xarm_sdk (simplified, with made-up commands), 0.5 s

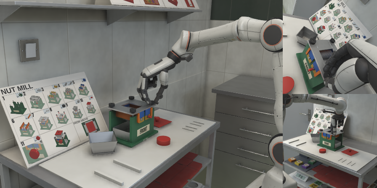R 630 43 170, 2 4 -100, 64 77 4, 12, tips 16 50 176, 34 82 177, 8 85 177, -14 58 85, -30 58 77. Base. Camera -190 907 530, 69 -67 -27, -69 -72 2
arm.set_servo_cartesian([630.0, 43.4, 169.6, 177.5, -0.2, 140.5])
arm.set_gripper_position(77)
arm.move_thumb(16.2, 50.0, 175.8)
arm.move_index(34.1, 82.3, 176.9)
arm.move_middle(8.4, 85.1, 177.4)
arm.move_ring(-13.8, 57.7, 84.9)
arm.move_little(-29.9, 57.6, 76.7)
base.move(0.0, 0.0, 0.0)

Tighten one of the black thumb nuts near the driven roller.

arm.set_servo_cartesian([629.8, 44.1, 170.1, 177.5, 0.0, 126.7])
arm.set_gripper_position(0)
arm.move_thumb(30.0, 88.0, 159.7)
arm.move_index(30.7, 67.9, 171.1)
arm.move_middle(7.6, 66.2, 168.8)
arm.move_ring(-14.7, 58.8, 80.3)
arm.move_little(-30.1, 58.8, 73.1)
base.move(-0.2, -0.1, 0.0)
